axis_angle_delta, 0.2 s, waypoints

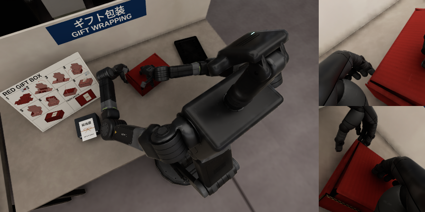R 444 45 882, 6 0 -100, 100 7 6, 92, tips 15 -6 124, 21 102 125, 4 101 124, -13 101 121, -27 93 108. L 557 126 846, -18 -29 -94, -86 52 0, 68, tips 15 -3 124, 21 -83 126, 4 -90 125, -13 -91 121, -27 -92 108. Base. Camera -60 317 1818, 31 -23 -92, -57 -82 1

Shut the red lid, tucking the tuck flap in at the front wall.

right position: 0.0 0.0 -1.2; rotation: 0.01 1.00 0.00 3.1; gripper: 9.3; thumb: 0.0 0.0 0.0; index: 0.0 -0.1 0.0; middle: 0.0 0.2 0.0; ring: 0.0 -0.1 0.0; little: -0.1 0.6 -0.3
left position: 0.4 1.5 2.8; gripper: 7.1; thumb: 0.1 -0.1 0.0; index: 0.0 -0.7 -0.1; middle: 0.0 0.0 0.0; ring: 0.0 0.0 0.0; little: 0.0 0.0 0.0
base: 0.0 0.0 0.0
